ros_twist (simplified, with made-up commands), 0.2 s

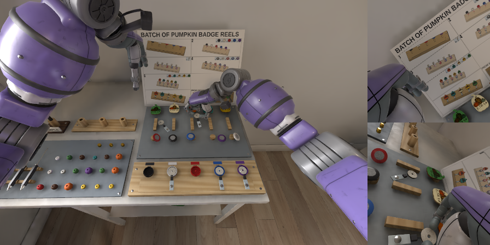R 598 -55 15, 0 0 -100, 41 91 0, 9, tips 18 29 106, 18 64 107, 6 43 66, -10 41 59. L 563 126 235, -1 0 -100, -100 0 1, 96, tips 15 12 123, 21 -106 124, 4 -106 125, -13 -107 122. Base. Head 0 50. Camera 177 0 477, 64 0 -77, 0 -100 0

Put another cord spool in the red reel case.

right_twist: {linear: {x: -0.001, y: 0.000, z: 0.002}, angular: {x: 0.00, y: 0.00, z: 0.00}}
right_gripper: {position: 0.000}
right_thumb: {thumb_x: 0.000, thumb_y: 0.000, thumb_z: 0.000}
right_index: {index_x: 0.000, index_y: 0.000, index_z: 0.000}
right_middle: {middle_x: 0.000, middle_y: 0.005, middle_z: -0.002}
right_ring: {ring_x: -0.005, ring_y: 0.004, ring_z: -0.004}
left_twist: {linear: {x: 0.000, y: 0.000, z: 0.000}, angular: {x: 0.00, y: 0.00, z: 0.00}}
left_gripper: {position: 0.096}
left_thumb: {thumb_x: 0.000, thumb_y: 0.000, thumb_z: 0.000}
left_index: {index_x: 0.000, index_y: 0.000, index_z: 0.000}
left_middle: {middle_x: 0.000, middle_y: 0.000, middle_z: 0.000}
left_ring: {ring_x: 0.000, ring_y: 0.000, ring_z: 0.000}
cmd_vel: {linear: {x: 0.000, y: 0.000}, angular: {z: 0.00}}
head: {pan: 0.00, tilt: 0.00}
